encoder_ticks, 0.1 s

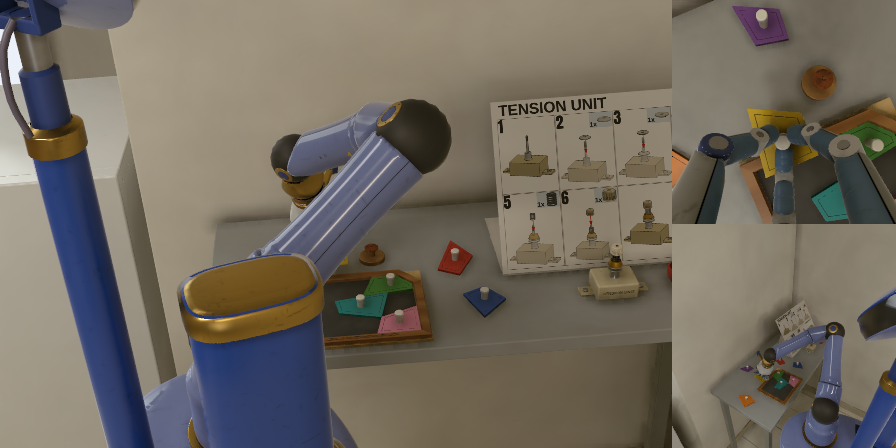R joints 93 51 81 128 90 -53 19, 444 -239 67, 33 -27 -91, -89 -40 -21, 10, tips 0 -14 146, 11 5 146, -11 7 146. Torso joints 470. Camera -951 113 994, 82 -22 -52, -29 -95 -7
3101,2627,2968,3509,3073,1447,2267,10,0,-14,146,11,5,146,-11,7,146,470

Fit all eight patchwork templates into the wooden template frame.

3072,2601,2953,3510,3085,1416,2394,0,0,-9,144,5,2,143,-5,2,143,470
